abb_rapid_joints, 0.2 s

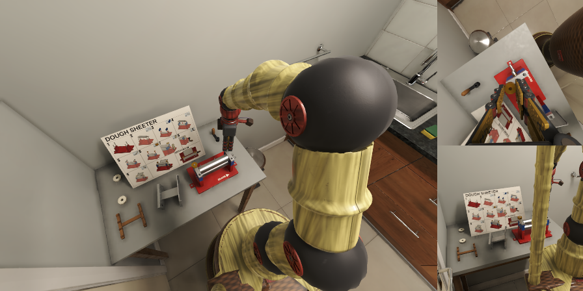R joints 2 -5 30 108 0 46 -74, 479 -16 1057, 1 0 -100, -95 32 -1, 26. Torso joints 252. Base. Camera 46 169 1733, 54 -18 -82, -31 -95 0
MoveAbsJ [2.2,-5.1,30.4,108.2,0.1,45.8,-73.7], vmax, fine, tool0;
g_MoveTo 26.2;
Set_torso [252.3];
Set_base [0.0,0.0,0.0];

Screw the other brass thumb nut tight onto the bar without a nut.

MoveAbsJ [2.1,-5.2,30.6,108.3,-0.1,45.2,-73.4], vmax, fine, tool0;
g_MoveTo 0.3;
